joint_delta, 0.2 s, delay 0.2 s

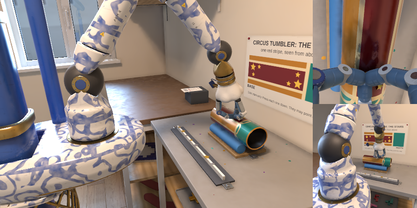R joints 9 27 2 115 17 20 2, 552 -32 114, 33 8 -94, 87 -41 27, 0, tips 0 -7 133, 6 5 133, -6 3 133. Torso joints 502. Base. Camera 104 -671 429, 23 92 -32, 96 -26 -6

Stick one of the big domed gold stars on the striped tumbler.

R499494499502499504502500t500503498i497496497m503498498 B500500500
